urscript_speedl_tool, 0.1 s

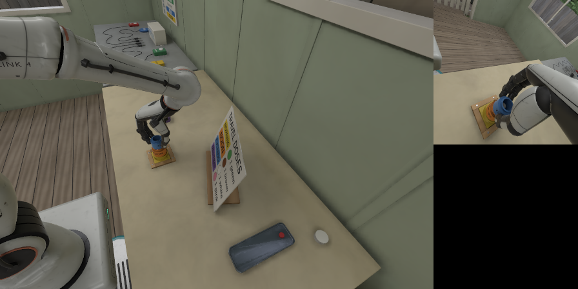R -206 533 520, 0 100 0, -87 0 49, 40, tips 21 35 176, 34 95 178, 9 97 178, -14 61 80, -31 60 72. Base. Camera 625, 3 72 69, 100 -4 0

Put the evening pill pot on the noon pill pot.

speedl(in_tool([0.003, 0.002, 0.034, 0.00, 0.00, 0.00]), a=5)
rq_move(209)
set_thumb([0.000, 0.000, 0.000])
set_index([0.000, 0.000, 0.000])
set_middle([0.000, 0.000, 0.000])
set_ring([0.000, 0.000, 0.000])
set_little([0.000, 0.000, 0.000])
set_base([0.000, 0.000, 0.00])
